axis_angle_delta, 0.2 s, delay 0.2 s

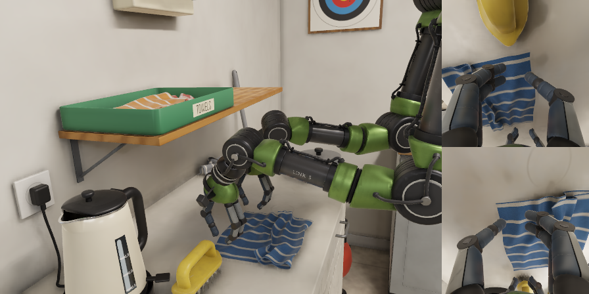R 530 6 50, 0 0 -100, -100 1 0, 31, tips 0 -25 146, 12 24 147, -12 23 147. L 528 212 52, 0 0 -100, 98 -21 0, 31, tips 0 24 145, 12 -23 146, -12 -23 146. Base. Camera 164 905 482, 44 -86 -26, -89 -44 -5

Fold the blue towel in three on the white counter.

right position: -3.1 0.4 0.0; rotation: -0.06 0.14 0.99 0.5; gripper: 8.7; thumb: 0.0 -3.2 0.0; index: 0.0 3.2 0.0; middle: 0.0 3.2 0.0
left position: -3.2 -0.9 -0.1; rotation: -0.07 0.10 -0.99 0.5; gripper: 8.9; thumb: 0.0 3.3 0.0; index: 0.0 -3.3 0.0; middle: 0.0 -3.3 0.0
base: 0.0 0.0 0.0
